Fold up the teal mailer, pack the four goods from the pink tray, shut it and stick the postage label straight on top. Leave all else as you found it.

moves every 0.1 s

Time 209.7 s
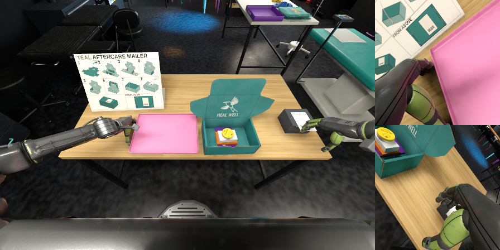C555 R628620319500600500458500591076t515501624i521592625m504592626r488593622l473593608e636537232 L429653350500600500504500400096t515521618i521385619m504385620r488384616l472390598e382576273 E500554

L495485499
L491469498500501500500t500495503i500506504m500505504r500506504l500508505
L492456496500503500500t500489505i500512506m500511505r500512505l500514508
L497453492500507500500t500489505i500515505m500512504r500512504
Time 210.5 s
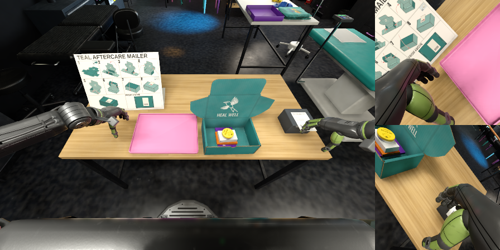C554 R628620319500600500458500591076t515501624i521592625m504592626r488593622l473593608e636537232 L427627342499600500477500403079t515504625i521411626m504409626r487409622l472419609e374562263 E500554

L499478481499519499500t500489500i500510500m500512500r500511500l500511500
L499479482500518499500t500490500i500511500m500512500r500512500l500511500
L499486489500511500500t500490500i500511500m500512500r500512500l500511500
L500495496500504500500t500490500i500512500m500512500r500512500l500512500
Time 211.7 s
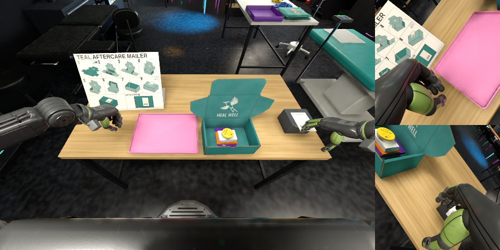C554 R628619319500600500458500591076t515501624i521592625m504592626r488593622l473593608e636537232 L428621336500600500457500410002t516463623i521447624m504445624r487443622l472441610e372556256 E500554

Li500498501m500499501 B498473499
Lt499501502m500498501 B497462498
B497453498
B497447498
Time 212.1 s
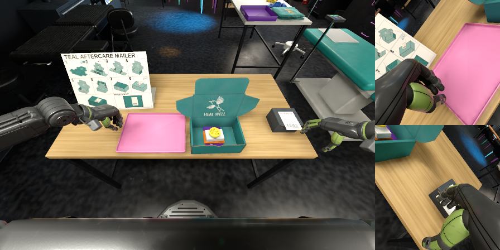C554 R629620319500600500458500591076t515501624i521592625m504592626r488593622l473593608e634537233 L428620336500600500457500410005t515463625i521444625m504443625r487443622l472441610e369556257 E500554

L500499499 B496444498
B496445498
B496448498
B497454498
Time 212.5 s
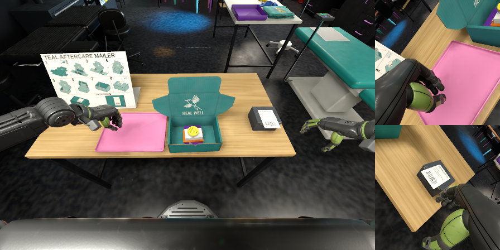C554 R627620319500600500458500591076t515501624i521592625m504592626r488593622l473593608e632537233 L427620336500600500457500410004t515463625i521444625m504443625r487443622l472441610e367556256 E500554

B497462498
B498472498
B499484499
hold
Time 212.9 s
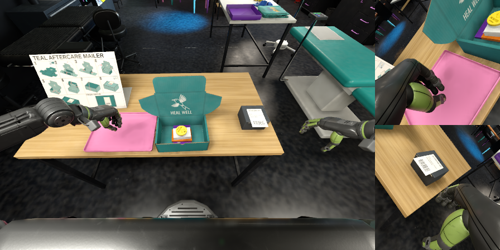C554 R626620319500600500458500591076t515501624i521592625m504592626r488593622l473593608e634537232 L426620336499600500457500410004t515463625i521444625m504443625r487443622l472441610e369556256 E500554

hold
hold
hold
hold
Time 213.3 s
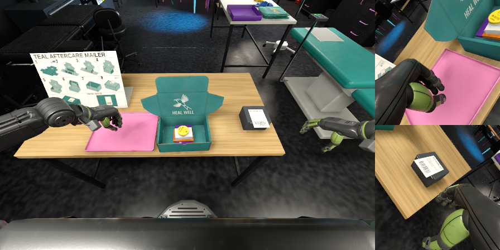C554 R628619319500600500458500591076t515501624i521592625m504592626r488593622l473593608e637537232 L427621336500600500457500410004t515463625i521444625m504443625r487443622l472441610e372556256 E500554

hold
hold
hold
hold
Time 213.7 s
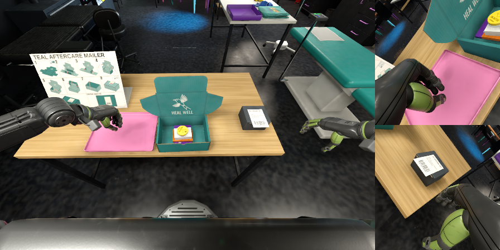C554 R628620319500600500458500591076t515501624i521592625m504592626r488593622l473593608e636537232 L427620336500600500457500410004t515463625i521444625m504443625r487443622l472441610e371556256 E500554

hold
hold
L500499499e501507499
Le501510498
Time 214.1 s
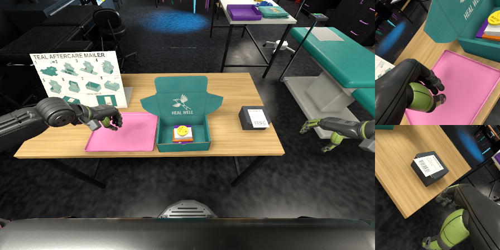C554 R628620319500600500458500591076t515501624i521592625m504592626r488593622l473593608e636537232 L427620336500600500457500410004t515463625i521444625m504443625r487443622l472441610e371557256 E500554

Le501511497
Le501511497
Le501511497
Le502512498
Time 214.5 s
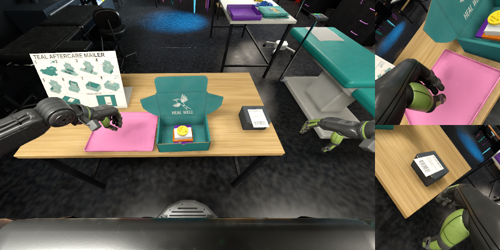C554 R628620319500600500458500591076t515501624i521592625m504592626r488593622l473593608e636537232 L427620336500600500457500410004t515463625i521444625m504443625r487443622l472441610e371562255 E500554

Le502513497
Le502514496
Le503516496
Le504518496
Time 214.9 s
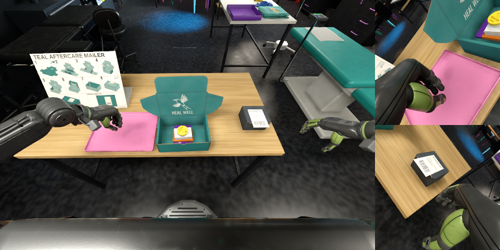C554 R628620319500600500458500591076t515501624i521592625m504592626r488593622l473593608e636537232 L427620336500600500457500410004t515463625i521444625m504443625r487443622l472441610e372568253 E500554

Le505520496
Le505518497
hold
hold
